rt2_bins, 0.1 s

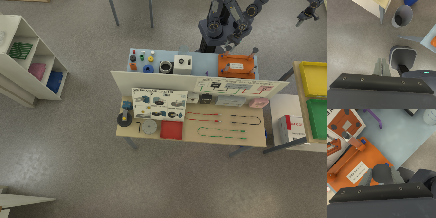R 333 -161 164, 16 -32 -94, -91 -42 -1, 52. L 367 447 256, 0 0 -100, 0 -100 0, 2. Base. Camera 1195 -1042 1570, -34 11 -93, 33 95 -1

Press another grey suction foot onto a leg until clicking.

0 128 129 131 128 128 128 157 128 128 128 128 128 128 241 128 128 128
